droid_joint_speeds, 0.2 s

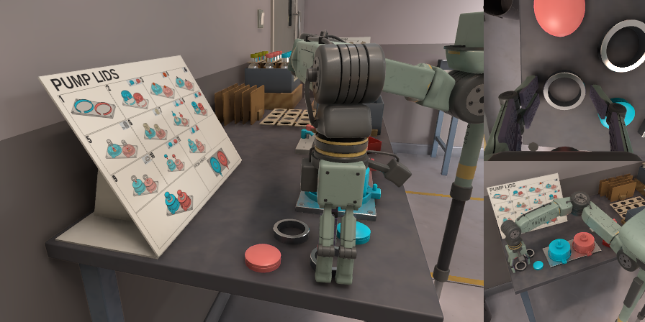R joints 2 104 -89 93 104 -90 99, 605 385 20, 0 0 -100, -14 -99 0, 72. Torso joints 570. Base. Camera 712 797 315, 4 -94 -35, -100 -3 -2

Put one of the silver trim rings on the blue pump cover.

[-0.01, 0.00, 0.00, -0.01, 0.00, 0.00, 0.00, 0.60, 0.000, 0.000, 0.000, 0.00]
